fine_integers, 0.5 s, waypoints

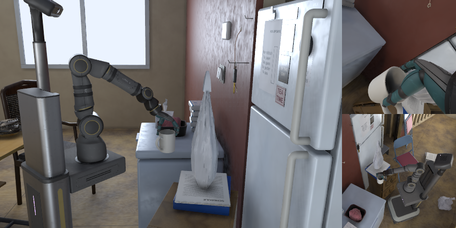R 366 -180 1004, 0 0 -100, 71 -71 0, 74, tips 12 -6 105, 18 81 106, 3 81 105. Camera -647 -1139 1465, 71 66 -25, 68 -73 1
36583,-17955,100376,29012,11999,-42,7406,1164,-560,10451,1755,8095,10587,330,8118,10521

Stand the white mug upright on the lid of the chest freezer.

53067,-4845,99926,26281,17197,55,5887,1139,2149,10657,1676,6512,10713,344,6693,10409
